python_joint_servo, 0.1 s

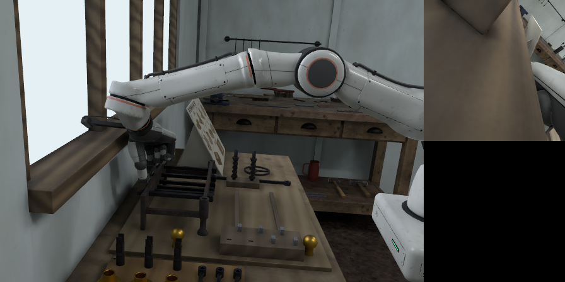R joints -8 62 45 -74 104 71, 789 -56 100, -9 -9 -99, 2 -100 9, 0, tips 24 51 154, 26 80 156, 9 63 89, -14 60 80, -31 59 72. Torso joints 511. Base. Camera 476 891 481, 15 -96 -26, -98 -16 5
arm.servo_j([-0.137, 1.078, 0.793, -1.290, 1.810, 1.241])
arm.gripper.move(0.000)
arm.move_thumb(0.024, 0.051, 0.154)
arm.move_index(0.026, 0.080, 0.156)
arm.move_middle(0.009, 0.063, 0.089)
arm.move_ring(-0.014, 0.060, 0.080)
arm.move_little(-0.031, 0.059, 0.072)
torso.move(0.511)
base.move(0.000, 0.000, 0.000)

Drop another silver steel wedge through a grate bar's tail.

arm.servo_j([-0.135, 1.077, 0.799, -1.286, 1.801, 1.249])
arm.move_thumb(0.026, 0.064, 0.148)
arm.move_index(0.028, 0.067, 0.150)
arm.move_middle(0.009, 0.063, 0.090)
arm.move_ring(-0.015, 0.060, 0.079)
arm.move_little(-0.030, 0.059, 0.072)
